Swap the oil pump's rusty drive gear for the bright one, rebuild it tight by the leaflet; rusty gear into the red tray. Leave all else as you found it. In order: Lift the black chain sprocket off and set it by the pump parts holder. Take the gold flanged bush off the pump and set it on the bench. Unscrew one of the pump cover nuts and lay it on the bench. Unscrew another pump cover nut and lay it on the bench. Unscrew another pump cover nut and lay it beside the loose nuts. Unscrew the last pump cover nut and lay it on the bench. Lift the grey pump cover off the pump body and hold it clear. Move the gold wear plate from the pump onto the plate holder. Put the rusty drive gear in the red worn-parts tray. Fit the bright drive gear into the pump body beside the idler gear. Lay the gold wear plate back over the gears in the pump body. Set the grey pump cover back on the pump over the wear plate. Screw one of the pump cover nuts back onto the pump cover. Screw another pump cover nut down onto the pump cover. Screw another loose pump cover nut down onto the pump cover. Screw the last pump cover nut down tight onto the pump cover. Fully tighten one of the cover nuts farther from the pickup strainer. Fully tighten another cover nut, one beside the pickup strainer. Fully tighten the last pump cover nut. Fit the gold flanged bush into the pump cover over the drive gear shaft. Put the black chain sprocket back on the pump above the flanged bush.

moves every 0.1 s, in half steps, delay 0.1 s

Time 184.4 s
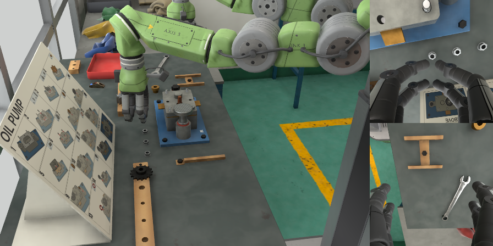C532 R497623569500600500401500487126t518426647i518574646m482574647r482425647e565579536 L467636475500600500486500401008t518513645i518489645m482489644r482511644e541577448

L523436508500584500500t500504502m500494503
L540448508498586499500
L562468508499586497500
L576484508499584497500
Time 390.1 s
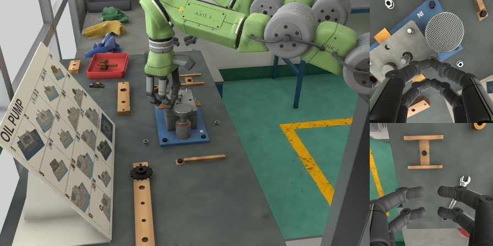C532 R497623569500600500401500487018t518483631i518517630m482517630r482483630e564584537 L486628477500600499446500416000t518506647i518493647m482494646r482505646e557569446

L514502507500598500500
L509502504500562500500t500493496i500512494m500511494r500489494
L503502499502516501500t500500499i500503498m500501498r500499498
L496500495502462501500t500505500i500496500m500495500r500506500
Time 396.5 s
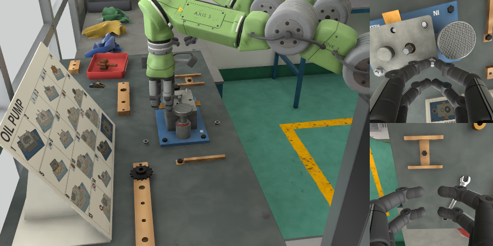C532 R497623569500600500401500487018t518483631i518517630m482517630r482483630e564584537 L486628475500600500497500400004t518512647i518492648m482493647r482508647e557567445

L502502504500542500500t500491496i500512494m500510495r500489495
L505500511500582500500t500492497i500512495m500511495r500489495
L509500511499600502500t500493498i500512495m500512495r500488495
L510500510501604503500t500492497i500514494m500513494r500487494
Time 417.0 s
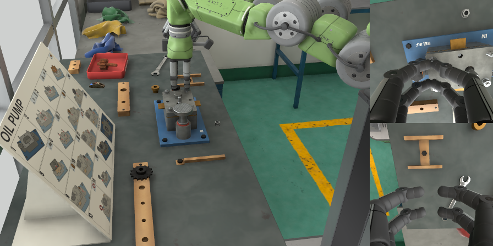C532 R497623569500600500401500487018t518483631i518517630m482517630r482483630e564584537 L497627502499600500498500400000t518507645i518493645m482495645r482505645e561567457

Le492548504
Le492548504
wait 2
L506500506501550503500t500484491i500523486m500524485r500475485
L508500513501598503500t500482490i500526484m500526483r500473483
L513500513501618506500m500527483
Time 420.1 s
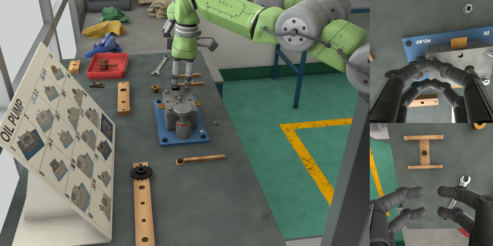C532 R497623569500600500401500487018t518483631i518517630m482517630r482483630e564584537 L497627502490599501497500400000t519507645i518493646m482494646r482506646e566569455

L504500498500502500500t500494498i500510496m500509496r500491496
L504500498500512500500i500511495m500510495r500490495
L505500503500552500500t500493497i500513494m500511494r500489494
L506500509499594502500t500492497i500514494m500513494r500488494
L510500510499616502500t500491496i500515493m500514494r500486493
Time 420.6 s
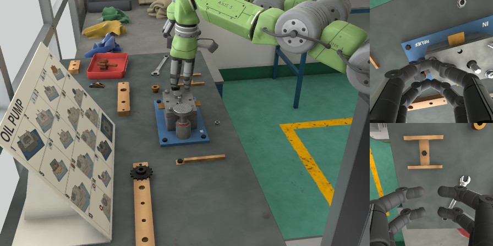C532 R497623569500600500401500487018t518483631i518517630m482517630r482483630e564584537 L498627503491600504463500407000t518507646i518493646m482494645r482505645e566571455

L513500509500620500500t500490495i500517492m500515493r500485492
L514502507500620500500t500489495i500518491m500516492r500484492
L515502506500620500500t500488494i500519490m500517491r500483491
L516502501500620500500i500520489m500518490r500482490
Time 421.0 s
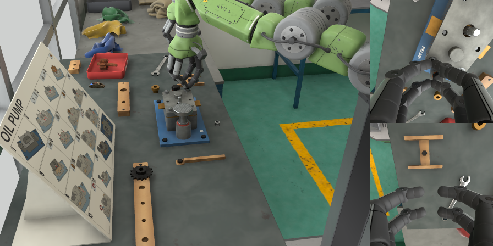C532 R497623569500600500401500487018t518483631i518517630m482517630r482483630e564584537 L500627505496600509409500459000t518507646i518493646m482494645r482505645e565574454

L516502498502620501500t500487493i500521488m500519489r500481489
L515502496502620501500t500486492i500523487m500520488r500479488
L513502495500612500500
L508500496500570500500t500490495i500517491m500514493r500485492
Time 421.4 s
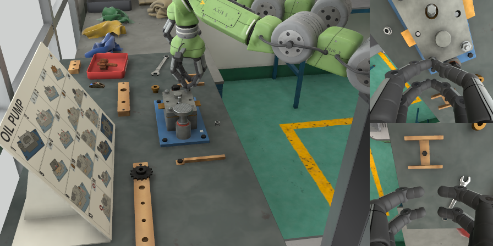C532 R497623569500600500401500487018t518483631i518517630m482517630r482483630e564584537 L504627505505600508414500551000t518507646i518493646m482495645r482505645e563576455

L503500499502516501500t500499499i500505497m500503498r500497498
L495498504502454501500t500505501i500496500m500494501r500506501
L489498505500406500500i500495500m500494501r500507501
L488498504502386501500i500494501
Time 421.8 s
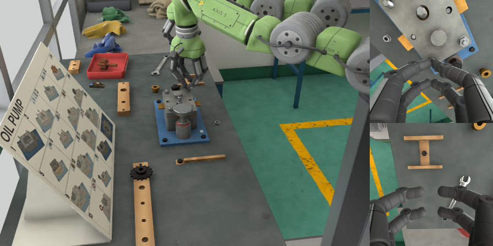C532 R497623569500600500401500487018t518483631i518517630m482517630r482483630e564584537 L503627505503600509404500529003t518510646i518491646m482491645r482509646e563575455

L488498499502382501500t500504501i500496501m500497501r500503501
L489498495502382501500t500501501i500498501
L488498492502382501500
L491498489502382501500t500499500i500501500
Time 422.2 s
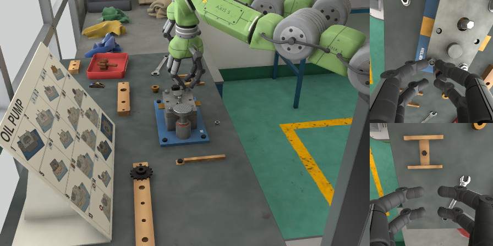C532 R497623569500600500401500487018t518483631i518517630m482517630r482483630e564584537 L499627505494599508416500445009t518512647i518487647m482488646r482512647e565573454

L492498487501382498500t500496499i500503500m500502500r500497500
L496500485501382498500t500498499i500506500m500505500r500495500
L497500486500388500500r500495500
L500500490500428500500i500501500m500505500r500494500
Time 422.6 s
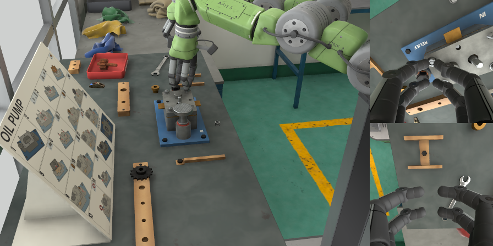C532 R497623569500600500401500487018t518483631i518517630m482517630r482483630e564584537 L497627502490600502486500401004t518511646i518490647m482492647r482509647e566569455

L502500494500470500500i500502499m500501500r500498499
L502500497500496500500t500494498i500509496m500507497r500492496
L503500499499516502500m500507496
L504500505499556502500t500494498i500509496m500508496r500492496
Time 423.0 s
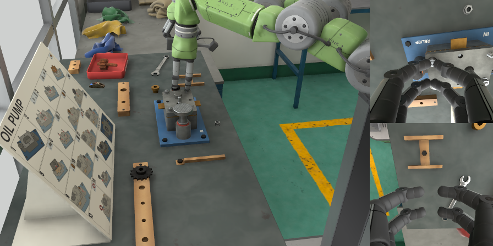C532 R497623569500600500401500487018t518483631i518517630m482517630r482483630e564584537 L497627502490599500495500400000t518507645i518493646m482494646r482506646e566568455

L506500509500596500500t500496498i500509496m500508496r500492496
L510500510500616500500t500495498i500510496m500509496r500490496
L512500508500618500500t500494497i500511495m500511495r500489495
L513500506500618500500t500493497i500513494m500512494r500488494
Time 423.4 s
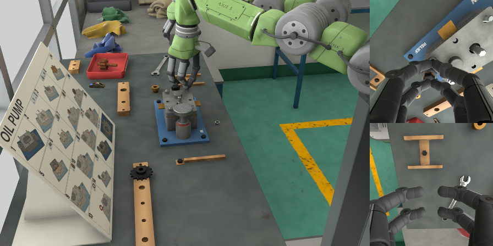C532 R497623569500600500401500487018t518483631i518517630m482517630r482483630e564584537 L499627505493600507427500432000t518507645i518493646m482494646r482505646e565572454

L515500503502618501500t500492497i500514494m500513494r500487494
L516500501502620501500t500492496i500515493m500514493r500486493
L516502498500620500500t500491496i500517492m500516492r500485492
L515502496500618500500t500490495i500518491m500517491r500483491
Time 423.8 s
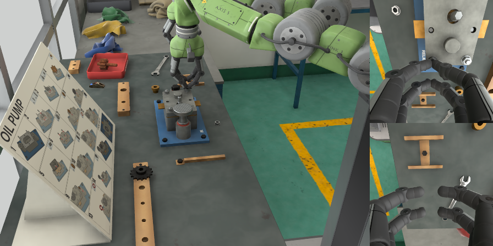C532 R497623569500600500401500487018t518483631i518517630m482517630r482483630e564584537 L502627505500599510400500501000t518507645i518493646m482494646r482505646e565574454

L513502495500610500500
L509500497500570500500t500493496i500513493m500512494r500488494
L503500499502516501500t500500499i500503498m500502499r500499499
L495498504502454501500t500505501i500496500m500495501r500506501
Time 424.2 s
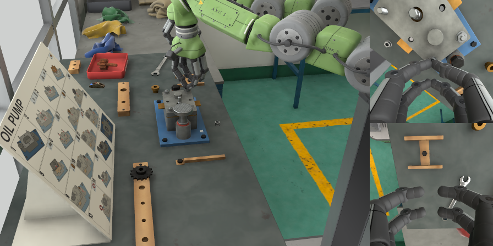C532 R497623569500600500401500487018t518483631i518517630m482517630r482483630e564584537 L504627504506600508419500558000t518507645i518493646m482494646r482505646e563575455

L489498505500406500500i500495501m500494501r500507501
L488498504500384500500i500495501r500505501
L488498499502382501500i500496501
L489498495502380501500
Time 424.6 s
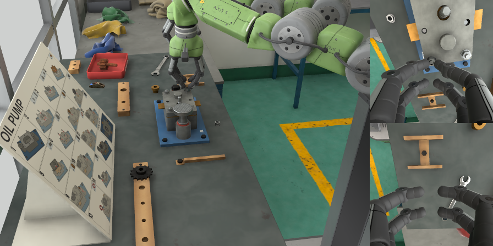C532 R497623569500600500401500487018t518483631i518517630m482517630r482483630e564584537 L501627506499600510401500486008t518512646i518488647m482488647r482511647e564573454

L490498490500382500500i500499500
L491498489500382500500i500501500
L492498487502382501500t500498500i500503500m500503500r500497500
L496500485500382500500t500496500i500505500m500505500r500495500
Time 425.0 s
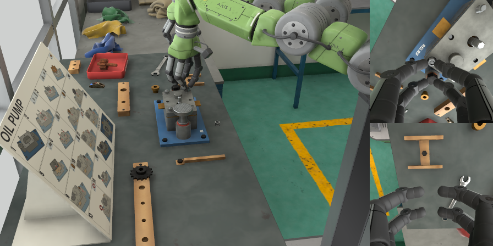C532 R497623569500600500401500487018t518483631i518517630m482517630r482483630e564584537 L498627504492600506438500421008t518512646i518487647m482488647r482512647e565571454

L498500484500390500500t500496500i500505500r500495500
L500500490500430500500t500495500i500506500m500505500r500494500
L502502494500472500500t500495500i500500499m500504500
L502502497t500496498i500508497m500508497r500492497
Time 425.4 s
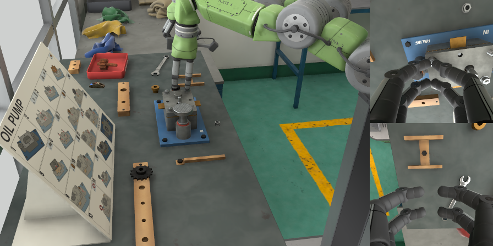C532 R497623569500600500401500487018t518483631i518517630m482517630r482483630e564584537 L497627502490600500497500400000t518507646i518492647m482493647r482507647e566567455

Lt500488493i500520489m500520489r500480489e499548502
L503502499t500481488i500531482m500530481r500470480
Lt500479488i500532480m500531480r500469479
hold
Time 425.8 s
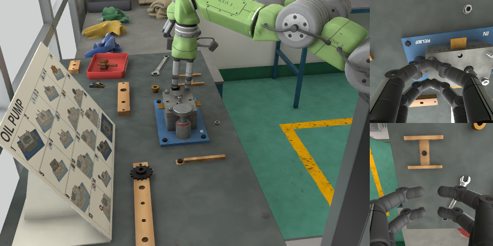C532 R497623569500600500401500487018t518483631i518517630m482517630r482483630e564584537 L497627502490600500498500400000t518506646i518493646m482495646r482504646e566567455

L504502498500504500500
L503502499500514500500
L505502503500554500500
L508502510500594500500
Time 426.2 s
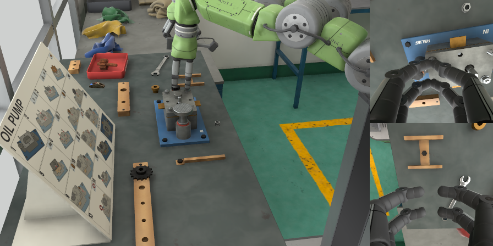C532 R497623569500600500401500487018t518483631i518517630m482517630r482483630e564584537 L497627502490600502482500402000t519506646i518493646m482495646r482504646e566568455

L509502511500616500500
L513502509502620501500
L514502507502620501500
L515502506499620502500
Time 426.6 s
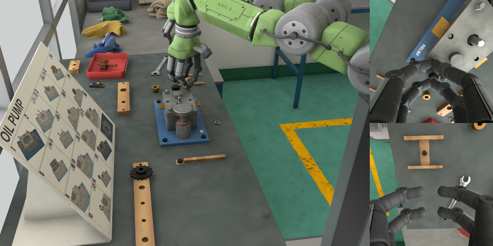C532 R497623569500600500401500487018t518483631i518517630m482517630r482483630e564584537 L499627505494599508421500439000t519506646i518493646m482495646r482504646e565571454

L518502502499622502500
L517502500500622500500
L517502497500622500500
L516502494500612500500i500531481m500529481r500471481
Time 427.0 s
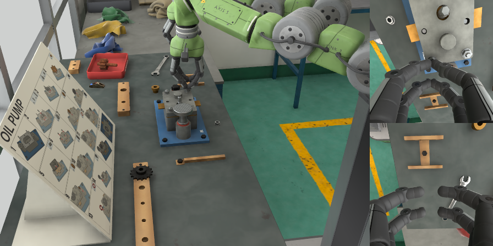C532 R497623569500600500401500487018t518483631i518517630m482517630r482483630e564584537 L503627505503600509405500533000t519506646i518493646m482495646r482504646e564574455

L511500495501570498500t500485492i500523487m500522487r500478487
L503500499503518499500t500496497i500508496m500506496r500494496
L496500502502456501500t500505500i500496500m500495500r500506500
L491500503502408501500t500507501i500495501m500494501r500507501
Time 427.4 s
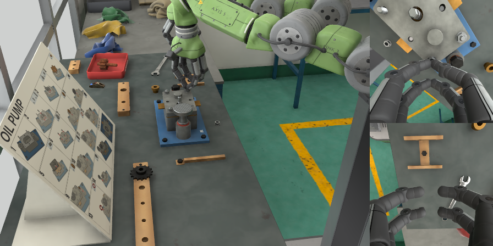C532 R497623569500600500401500487018t518483631i518517630m482517630r482483630e564584537 L504627505505600508416500554000t519506645i518492646m482494646r482505646e563574455

L488500504500386500500i500494501r500506501
L487498501500382500500t500503501i500495501
L488498497502382501500m500498500
L490498490502382501500i500500499
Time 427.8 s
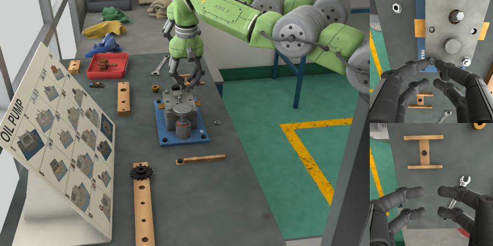C532 R497623569500600500401500487018t518483631i518517630m482517630r482483630e564584537 L500627506497600509403500475009t519512647i518487647m482489647r482512647e564572455

L492498487500382500500i500501500
L492498487500382500500t500497500i500503500m500503500r500497500
L495500487502382501500t500495500i500504500m500505500r500494500
L498500484502388501500t500495500i500505500
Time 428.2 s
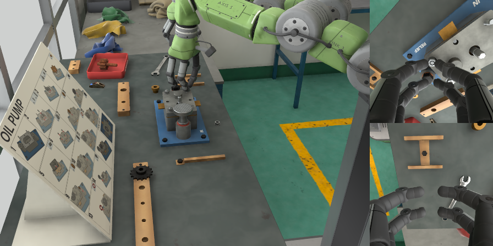C532 R497623569500600500401500487018t518483631i518517630m482517630r482483630e564584537 L498627503490599503467500406006t519511647i518489647m482490647r482510647e566568454

L501500488500428500500t500501500i500505500m500505500r500494500
L502500494500470500500i500505500m500504500
L504502498500496500500t500494498i500507497m500507497r500492497
L503502499500516500500t500490497i500510495m500511495r500488494
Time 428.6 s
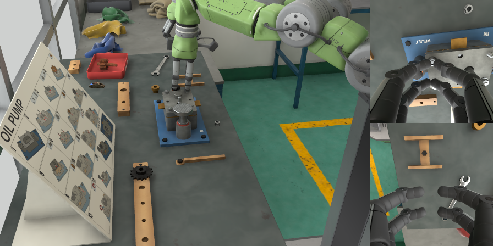C532 R497623569500600500401500487018t518483631i518517630m482517630r482483630e564584537 L497627502490599500499500400001t518510647i518493647m482493647r482506648e566567455

L505502503500556500500t500489496i500511494m500512494r500487493
L506502509500596500500t500491496i500511494m500513493r500486493
L509502511500616500500t500490496i500513494m500514493r500486493
L512502511500622500500t500490495i500515493m500515492r500484492
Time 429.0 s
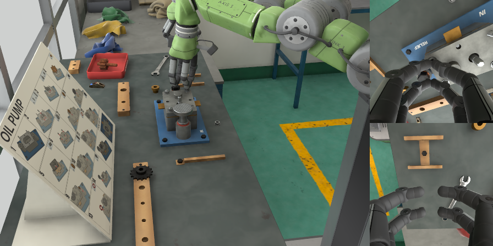C532 R497623569500600500401500487018t518483631i518517630m482517630r482483630e564584537 L498627504492599506444500417000t518507646i518493646m482494646r482505647e566569454

L514502507500622500500t500489495i500516492m500516492r500483491
L515502506500622500500t500488494i500517491m500517491r500482490
L518502502502622501500t500487493i500518490m500519490r500481489
L517502500502622501500t500486493i500520489m500520489r500480488
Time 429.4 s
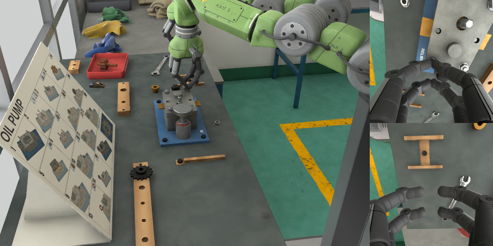C532 R497623569500600500401500487018t518483631i518517630m482517630r482483630e564584537 L501627505498600509402500478000t519506646i518493646m482494646r482505646e565572454

L517502497500622500500i500521489m500521489r500479488
L516502494500612500500t500486492i500521488m500521488
L511500495502570501500t500490495i500516492m500515492r500485492
L506500499502518501500t500499498i500504497m500503497r500497497
